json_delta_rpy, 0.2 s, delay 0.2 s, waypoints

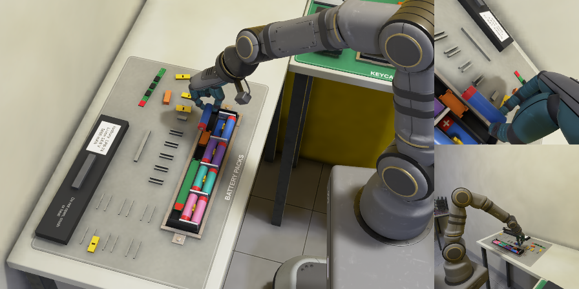R 437 -180 54, -8 -3 -100, 98 -17 -7, 6, tips 13 25 104, 13 49 105, 5 38 52. Base. Camera 339 671 1049, 5 -60 -80, -99 -11 1

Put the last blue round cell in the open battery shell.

{"arm": {"position": {"x": -27.5, "y": -4.8, "z": -13.5}, "rotation": {"roll": -0.2, "pitch": 2.0, "yaw": -0.5}, "grip": 0.00, "thumb": {"thumb_x": 1.8, "thumb_y": 14.0, "thumb_z": -4.1}, "index": {"index_x": 2.0, "index_y": -12.3, "index_z": -4.6}, "middle": {"middle_x": 0.0, "middle_y": 0.0, "middle_z": -0.1}}, "base": {"forward": -0.1, "left": 0.1, "turn_left": 0.0}}
